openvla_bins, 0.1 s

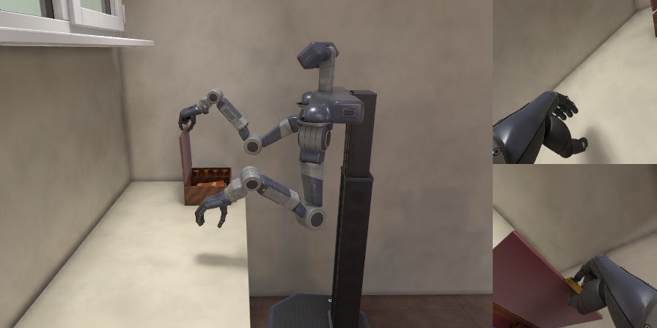R -307 -178 1905, -23 80 56, -97 -21 -9, 8, tips 15 31 124, 15 63 126, 6 43 74, -10 40 67, -22 39 59. L -130 215 1387, -18 93 31, 97 21 -9, 49, tips 15 -15 125, 21 -79 125, 4 -79 125, -13 -80 121, -28 -82 109. Base. Camera 1542, 0 -96 -29

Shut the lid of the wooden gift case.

134 128 128 128 127 131 18 128 128 128 128 128 128 128 128 128 128 128 128 128 128 128 128 128 128 128 128 128 131 128 128 128 128 128 128 128 128 128 128 128 128 128 128 128 128 128 128
